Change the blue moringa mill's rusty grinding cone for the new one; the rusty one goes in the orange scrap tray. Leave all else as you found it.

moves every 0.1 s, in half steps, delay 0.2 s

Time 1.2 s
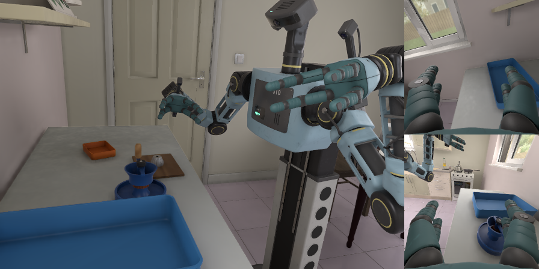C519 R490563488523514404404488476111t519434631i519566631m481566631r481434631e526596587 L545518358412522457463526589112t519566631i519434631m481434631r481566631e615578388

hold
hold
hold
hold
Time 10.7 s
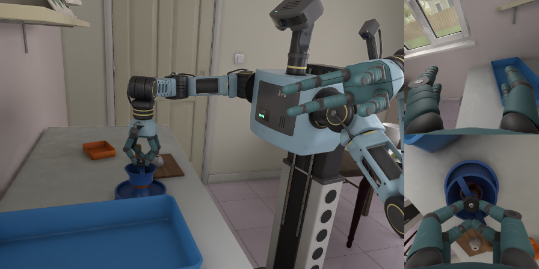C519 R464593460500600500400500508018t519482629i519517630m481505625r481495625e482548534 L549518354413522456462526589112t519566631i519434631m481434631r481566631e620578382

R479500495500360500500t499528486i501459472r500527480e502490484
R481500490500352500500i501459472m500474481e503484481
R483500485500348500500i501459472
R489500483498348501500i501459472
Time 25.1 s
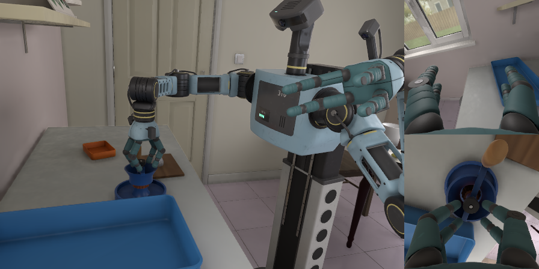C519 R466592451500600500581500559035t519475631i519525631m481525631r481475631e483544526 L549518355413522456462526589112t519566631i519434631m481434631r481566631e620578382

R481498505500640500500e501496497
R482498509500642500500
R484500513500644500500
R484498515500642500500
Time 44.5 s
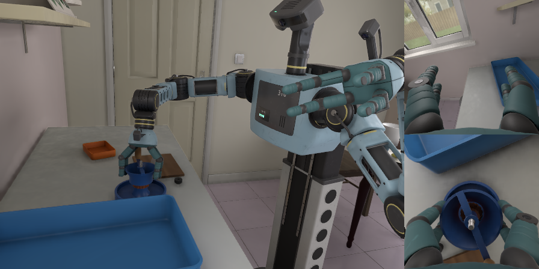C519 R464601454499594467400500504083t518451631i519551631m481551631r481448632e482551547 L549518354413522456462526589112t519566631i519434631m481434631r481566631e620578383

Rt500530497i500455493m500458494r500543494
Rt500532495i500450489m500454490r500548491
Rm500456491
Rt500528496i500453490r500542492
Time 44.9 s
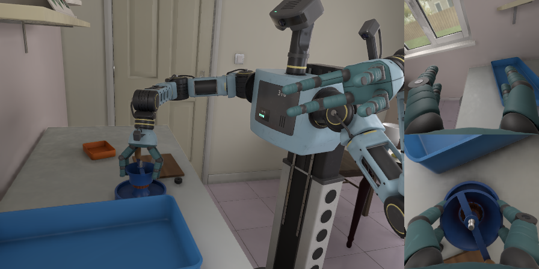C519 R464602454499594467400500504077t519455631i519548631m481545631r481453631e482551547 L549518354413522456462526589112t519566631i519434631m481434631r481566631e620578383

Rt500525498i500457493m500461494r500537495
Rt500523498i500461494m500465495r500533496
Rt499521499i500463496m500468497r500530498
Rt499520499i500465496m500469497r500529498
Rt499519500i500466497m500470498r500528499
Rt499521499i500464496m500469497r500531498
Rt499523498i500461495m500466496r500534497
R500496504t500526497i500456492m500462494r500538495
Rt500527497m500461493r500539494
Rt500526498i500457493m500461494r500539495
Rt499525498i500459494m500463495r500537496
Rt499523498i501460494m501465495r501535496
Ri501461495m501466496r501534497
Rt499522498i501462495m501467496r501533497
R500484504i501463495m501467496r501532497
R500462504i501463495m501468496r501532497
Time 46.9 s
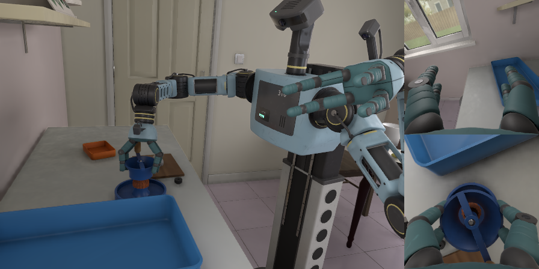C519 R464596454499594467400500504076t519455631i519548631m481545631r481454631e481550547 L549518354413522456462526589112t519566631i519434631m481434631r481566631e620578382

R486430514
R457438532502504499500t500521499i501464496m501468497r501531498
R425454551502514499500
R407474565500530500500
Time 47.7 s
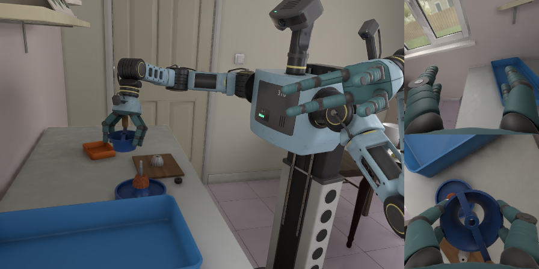C519 R446580465494594468402501521076t519455631i519548631m481545631r481454631e481543551 L549518355413522456462526589112t519566631i519434631m481434631r481566631e620578383

R399516570501548502500i501463495m501467496r501533497e500500506
R403540566501546502500i501463495m501467496r501533497e501510502
R421574557501538502500i501463496m501467497r501532498e500524500
R446602538501526502500i501463496m501468497r501532498e501538497
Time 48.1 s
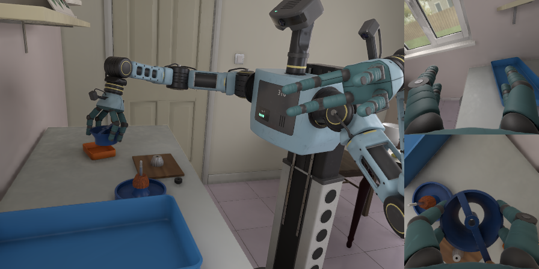C519 R428581477485594471412501547076t519455631i519548631m481545631r481454631e482542554 L549518355413522456462526589112t519566631i519434631m481434631r481566631e620578383

R470622522501514502500t499521499i501463496m501468497r501532498e503546497
R489632511i501463495m501467496r501533497e505550496
R500622504t500522498i501463495m501467496r501533497e506550493
R505598502t500523498i501462495m501466496r501534497e503538490
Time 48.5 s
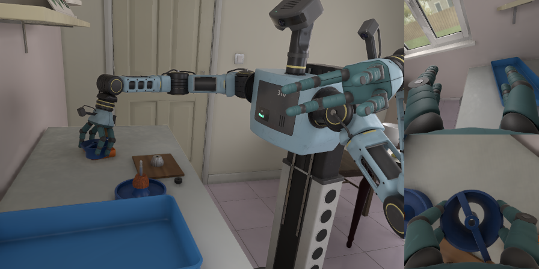C519 R418598483481595474420501560076t519455631i519548631m481545631r481454631e482547554 L549518355413522456462526589112t519566631i519434631m481434631r481566631e620578383

R504566500i501462495m501466496r501534497
R504542500i501462495m501466496r501534497
R504524500i501462495m501466496r501533497
Rt499522498i501463495m501467496r501533497
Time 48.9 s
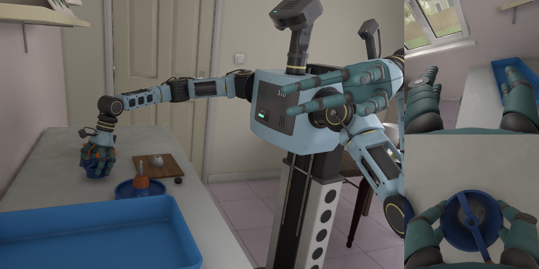C519 R418615483481595474420500560076t519455631i519548631m481545631r481454631e482554553 L549518355413522456462526589112t519566631i519434631m481434631r481566631e620578382

R503502501i501463495m501467496r502533497
Ri502463495m502467496r502533497
Ri502463495m502467496r502533497
Rt499521499i502463496m502467497r502532498
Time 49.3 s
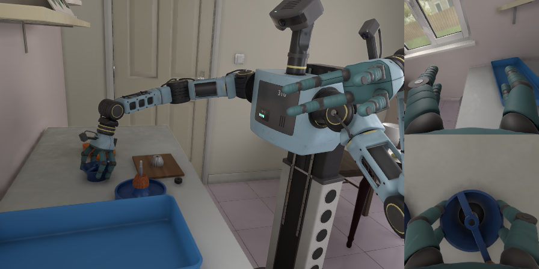C519 R419617483480594474420500560076t519455631i519548631m481545631r481454631e483555552 L549518355413522456462526589112t519566631i519434631m481434631r481566631e620578383

R501502502t500516499i501472498m501475498r501524499
Rt500505500i500491500m500492500r500508500
Rt500499500i500501500m500501500r500499500
Rt500497500i500503500m500503500r500497500
Rt500496500i500504500m500504500r500496500
Rt500483500i500516500m500516500r500485500
Rt500477499i500518499m500522499r500479499
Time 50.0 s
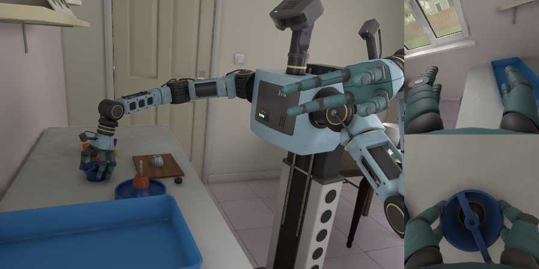C519 R418617483480594474420500560083t519452630i519552631m481549631r481450631e483556552 L549518355413522456462526589112t519566631i519434631m481434631r481566631e620578383

Rt500484499i500512499m500516499r500484499
Rt500496500i500503500m500506500r500494500
Rt500503501m500499501r500501501
R503490501m500498501
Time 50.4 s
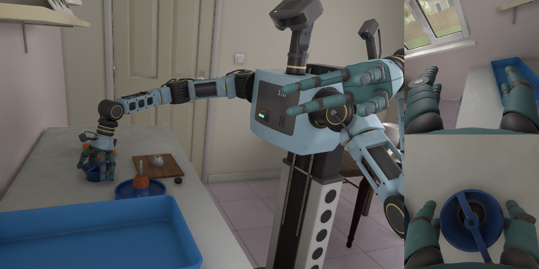C519 R418617483480594474420500560111t519431630i519568630m481568630r481431630e483556552 L549518355413522456462526589112t519566631i519434631m481434631r481566631e620578382

R503452501r500502500
R501406502
R501372502
R506364500
R527376487e498450505
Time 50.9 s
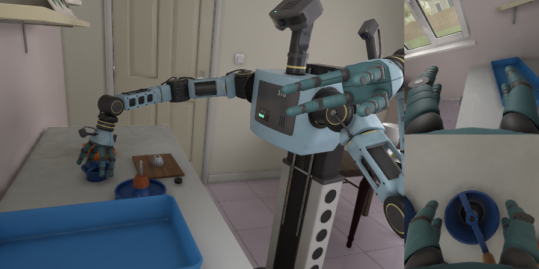C519 R418611483480594474420500560111t519434631i519567631m481566631r481434631e482553553 L549518355413522456462526589112t519566631i519434631m481434631r481566631e620578382

R555396470t500505500i500494500m500495500r500505500
R580424453
R596448445t500510500i500490500m500490500r500511500
R605472439501500497500t500512500i500489500m500489500r500512500
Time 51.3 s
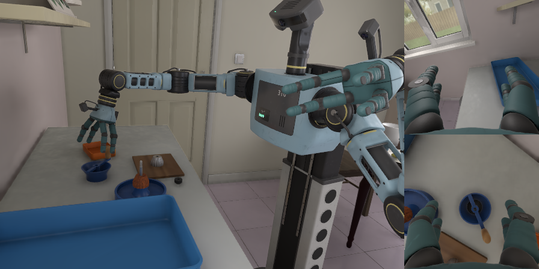C519 R422589481480594474420500560111t519435631i519565631m481565631r481435631e482545555 L549518355413522456462526589112t519566631i519434631m481434631r481566631e620578383

R611488437t500512500i500489500m500489500r500512500
R612496434501500497500t500511500i500489500m500489500r500511500e495494476
R614500434501500497500t500512500i500489500m500489500r500512500e496494467
R612500434t500511500i500489500m500489500r500512500e496492457
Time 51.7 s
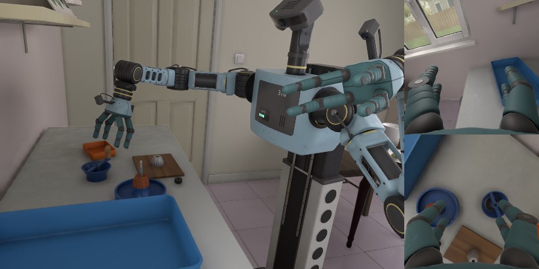C519 R439583471480595474420499560088t519449631i519553631m481553632r481448631e482543554 L549518355413522456462526589112t519566631i519434631m481434631r481566631e620578383

R607500439t500505500i500490500m500490500r500504500
R581500455t500503500i500496500m500496500r500504500
R550500474i500497500m500496500r500503500
R522500491t500506499i500493499m500493499r500509499
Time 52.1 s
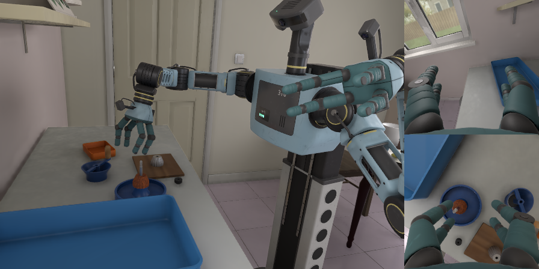C519 R458583459481595475420499560063t519461631i519541631m481541632r481460631e481542548 L549518355413522456462526589112t519566631i519434631m481434631r481566631e620578383

Rt500501500i500499500m500499500r500501500
Ri500499500m500500499
Ri500502500m500502500r500498500
Ri500501500r500499500
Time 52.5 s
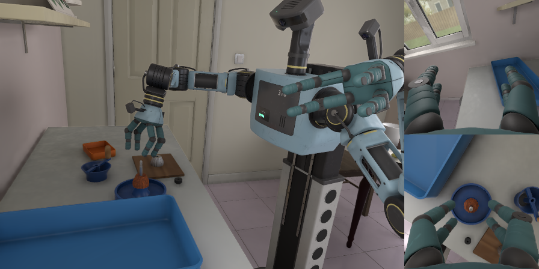C519 R464583456481595475420500560055t519465631i519536631m481536631r481465631e481542545 L549518354413522456462526589112t519566631i519434631m481434631r481566631e620578383

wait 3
R501500502
hold
hold
R501544504
R501588504502500499500
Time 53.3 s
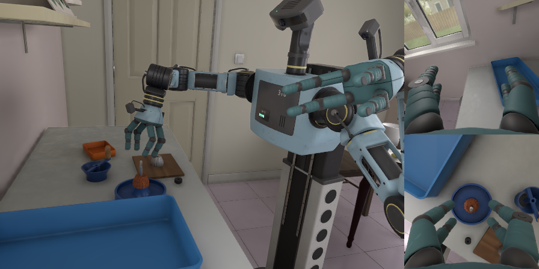C519 R464583455481595475420500560058t519463631i519537631m481538631r481463631e481542545 L549518354413522456462526589112t519566631i519434631m481434631r481566631e620578383

R501616504
R501612502e503542503
R503592503
R503568503
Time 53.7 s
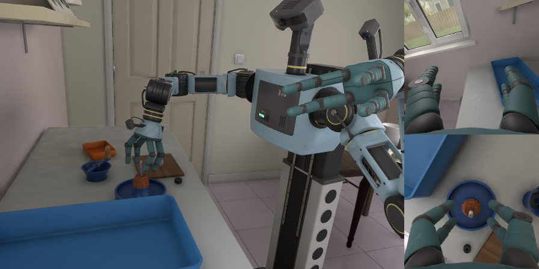C519 R464597455482595476420500560058t519463631i519537631m481538631r481463631e481547545 L549518354413522456462526589112t519566631i519434631m481434631r481566631e620578383

R501540504
hold
hold
R501500502t500506500i500494500m500494500r500506500
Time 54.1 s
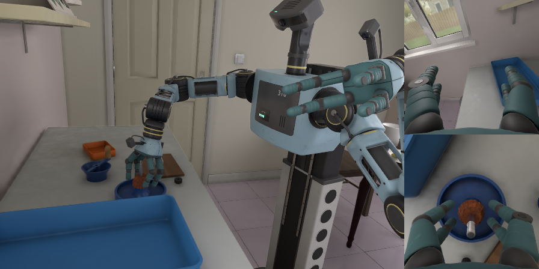C519 R464608455482595476420500560058t519463631i519537631m481538631r481463631e482552545 L549518354413522456462526589112t519566631i519434631m481434631r481566631e620578382

Rt500512500i500488500m500488500r500512500
Rt500512500i500488500m500488500r500512500
Rt500512500i500488500m500488500r500512500
Rt500504500i500487500m500488500r500512500
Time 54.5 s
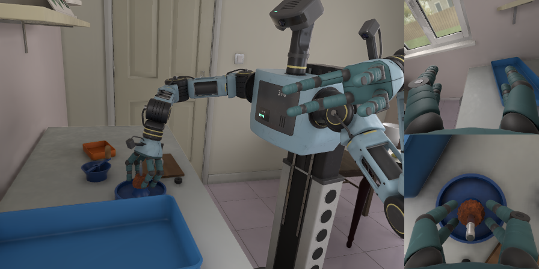C519 R464609455481595476420500560043t519471631i519530631m481531631r481470631e482552545 L549518354413522456462526589112t519566631i519434631m481434631r481566631e620578382

Rt500502499i500498499m500498499r500502499
Rt500515495i500478492m500479493r500521493
Rt500528488i500462480m500463481r500538480
hold
Rt499524490r500537481
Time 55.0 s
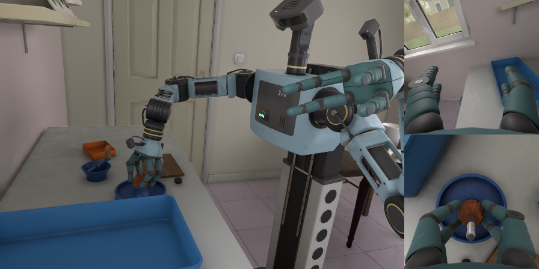C519 R464609455481595476420500560033t519475631i519525632m481525631r481475632e482552545 L549518355413522456462526589112t519566631i519434631m481434631r481566631e620578382

Rt499524490i500462480m500462480r500539479
Rt498523490i500463480m500463480r500538480
Rt498522491i500464482m500465482r500536481
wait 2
R501482504
R501462504
R501436504t499524490i500463480m500462480r500539479
R501418504t499527487i500459475m500458475r500543474
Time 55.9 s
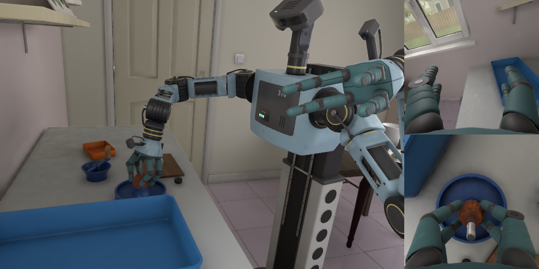C519 R464608455482595476420500560028t520478630i519523631m481523631r481476631e482552545 L549518354413522456462526589112t519566631i519434631m481434631r481566631e620578382

R501410504t499530485i500456471m500455471r500546470
R501400504t499531484i500454468m500454468r500547467
R501402504e498460494
R497406510t498530485i500455469r500548467e497462499
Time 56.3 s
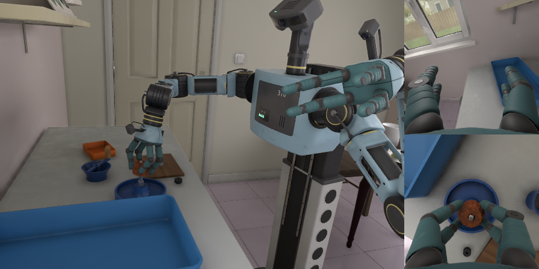C519 R464596455482595476420500560026t520479629i519522631m481523631r481477631e481548545 L549518354413522456462526589112t519566631i519434631m481434631r481566631e620578382

R475428540500502500500e501470525
R448458574500508500500e504482559
R426484602500516500500e509492576
R418498614503524501500
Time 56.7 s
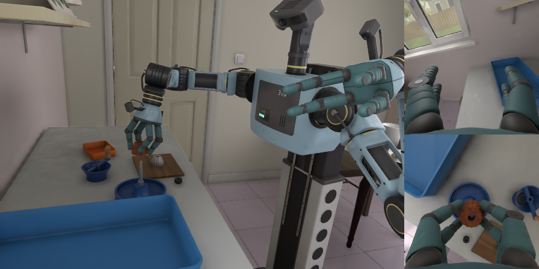C519 R462582459481595476421500561026t520480629i519522630m481523631r481477631e481542546 L549518354413522456462526589112t519566631i519434631m481434631r481566631e620578383

R417506617503530501500
R418506614503534503500
R420506613503534503500
R418506614505534502500
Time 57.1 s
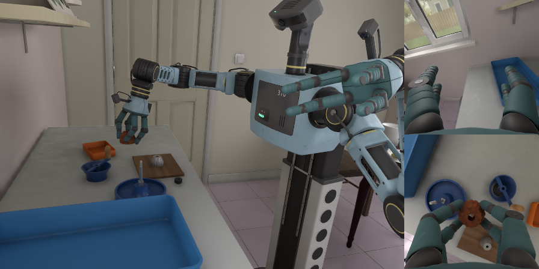C519 R447581477478595479430499571026t520480629i519522630m481523631r481477631e483541559 L549518355413522456462526589112t519566631i519434631m481434631r481566631e620578383

R418506614505532502500e514500546
R418506614503532503500e515498539
R418506614503532503500e513498533
R421510615503532503500e510500526
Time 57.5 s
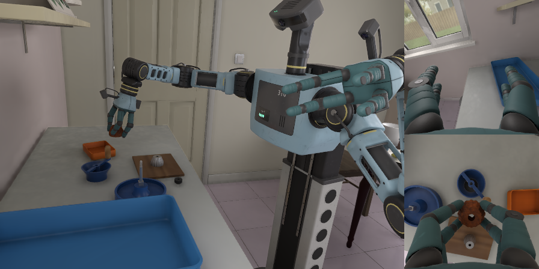C519 R433583497473595486445497584026t520480629i519522630m481523631r481477631e486542569 L549518355413522456462526589112t519566631i519434631m481434631r481566631e620578383

R420518613503532503500e507502519
R421528611503528503500e504504511
R425544605503524501500
R429560599503518501500t498529486i501455469m501454468r501547467
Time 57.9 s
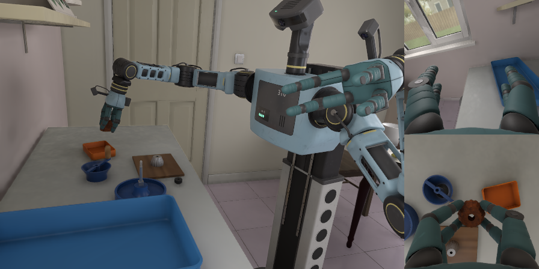C519 R419585516471595493462495592026t520480629i519522630m481523631r481477631e488542574 L549518355413522456462526589112t519566631i519434631m481434631r481566631e620578383

R435578592503512501500i501455469m501454468r501547467
R443584580i501455469m501454468r501547467
R461568558i501455469m501454468r501547467
R478542532501502504500i501455469m501454468r501547467
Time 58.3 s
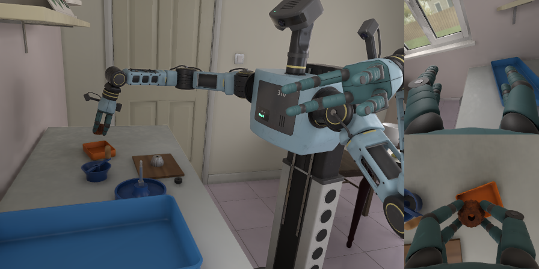C519 R406597533470595497472494596026t520480629i519522630m481523631r481477631e488545575 L549518355413522456462526589112t519566631i519434631m481434631r481566631e620578383

R492518514i501455469m501454468r501547467
Ri501455469m501454468r501548467
Ri501455469m501454468r501548467
Ri502455469m502454468r501547467
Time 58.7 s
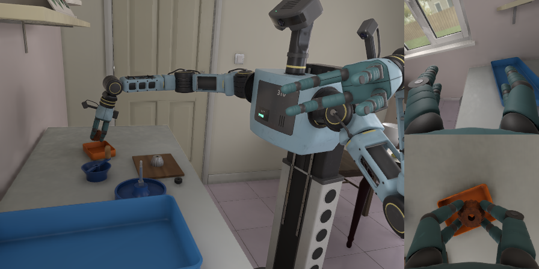C519 R402604539469595498473493596026t520480629i519522630m481523631r481477631e488548574 L549518355413522456462526589112t519566631i519434631m481434631r481566631e620578383

Ri502455469m502454468r502547467
Ri502455469m502454468r502547467
Ri502455469m502454468r502548467
Ri502455469m502454468r502548467
R505494496t498528487i502455469m502454468r502547467
Ri502455469m502454468r502547467
Ri502455469m502454468r502547467
Ri502455469m502454468r502547467
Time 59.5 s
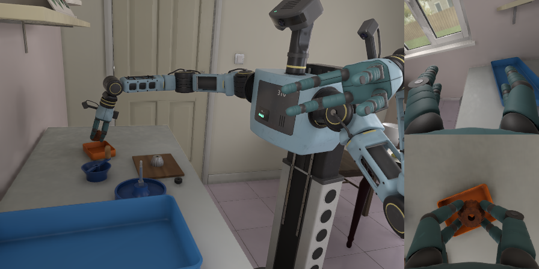C519 R402604539469595498473493596026t520479629i519522630m481523631r481477631e488548574 L549518355413522456462526589112t519566631i519434631m481434631r481566631e620578383

Ri502455469m502454468r502547467
Ri502455469m502454468r502547467
Ri502455469m502454468r502547467
R503506501i502455469m502454468r502547467
R502528499i502455469m502454468r502547467
R502548499497500499500i502455469m502454468r502547467
R502562499i502455468m502454467r502548466
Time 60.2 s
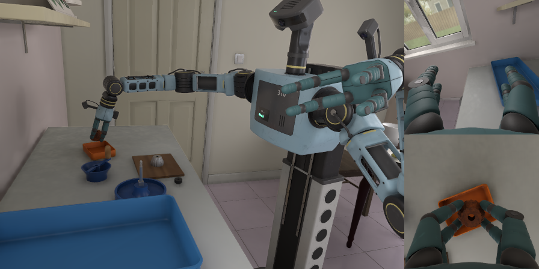C519 R402604539469595498473493596026t520479629i519522630m481523631r481477631e488548574 L549518355413522456462526589112t519566631i519434631m481434631r481566631e620578383

R502558499i502455468m502454467r502548466
R503544501i502455469m502454467r502547467
R503528501t499516494i502471487m502470486r502530486
Rt500502499i500497499m500497499r500503499
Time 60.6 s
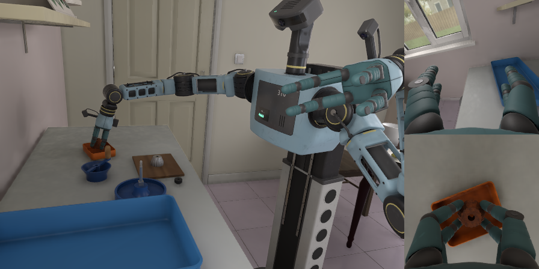C519 R402614538470595497473494596026t520479629i519522630m481522631r481477631e488552572 L549518355413522456462526589112t519566631i519434631m481434631r481566631e620578383

Rt500498500i500502500m500502500r500498500
Rt500497500i500503500m500503500r500497500
hold
hold
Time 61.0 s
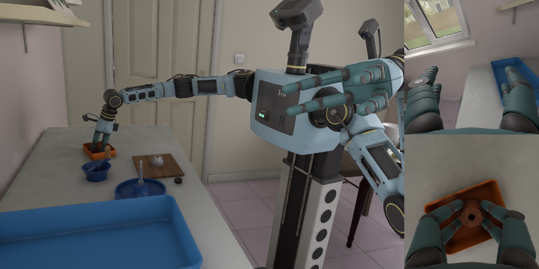C519 R402618538470595497473495596030t520478630i519524631m481525631r481475631e488553571 L549518355413522456462526589112t519566631i519434631m481434631r481566631e620578383

hold
Rr500497501
Rr500496501
hold
Rr500495501
hold
Rr500495501
Rr500495501
R503496501r500495501
R503460501r500495501e498478505
R504414500
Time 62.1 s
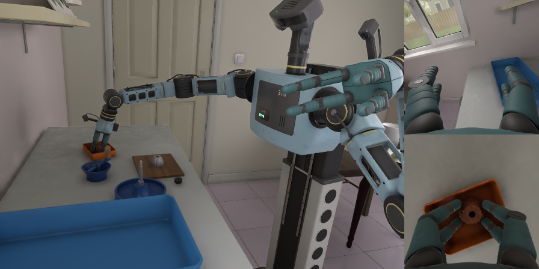C519 R402618538470595497473495596033t520476630i519526631m481526631r481474631e488553571 L549518355413522456462526589112t519566631i519434631m481434631r481566631e620578383

R519382495496496500500t499498501i500502500m500501500r500501500
R543378489493492498500t499493501i500506500m500505500r500498499
R573398478492486497500t499485501i500514500m500514500r500490499
R595420469492482497500r500490500
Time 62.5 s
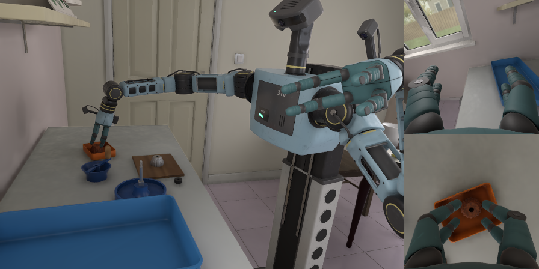C519 R402607538470595496472495596034t520475630i519526631m481526631r481470631e488548574 L549518355413522456462526589112t519566631i519434631m481434631r481566631e620578383

R612450462494478496500t499491500
R622472461497478497500m500504500
R628490458499476496500i500502500
R629498456500476496500
